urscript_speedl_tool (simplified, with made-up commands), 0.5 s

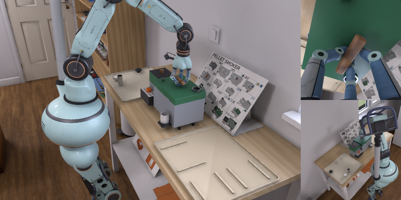R 144 584 1182, -2 100 4, 92 1 39, 1, tips 0 -14 145, 7 2 145, -4 1 145. Base. Camera 786, 0 50 87, 100 1 0

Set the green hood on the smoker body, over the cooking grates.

speedl(in_tool([0.000, 0.000, 0.000, 0.00, 0.00, 0.00]), a=5)
rq_move(134)
set_thumb([0.000, -0.073, 0.008])
set_index([0.068, 0.038, 0.014])
set_middle([-0.084, 0.049, 0.012])
set_base([0.000, 0.000, 0.000])
